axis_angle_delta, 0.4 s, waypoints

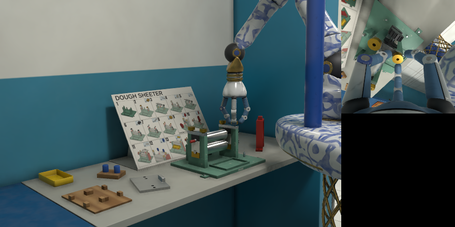R 242 293 156, 0 0 -100, -80 -61 0, 33, tips 0 -25 147, 21 12 147, -22 12 146. Base. Camera -1122 774 407, 97 -17 -15, -18 -98 -3

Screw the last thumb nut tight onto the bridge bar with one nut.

position: 0.0 0.0 0.0; rotation: 0.00 -0.01 1.00 18.0; gripper: 3.3; thumb: 0.0 0.0 0.0; index: 0.0 0.0 0.0; middle: 0.0 0.0 0.0
base: 0.0 0.0 0.0
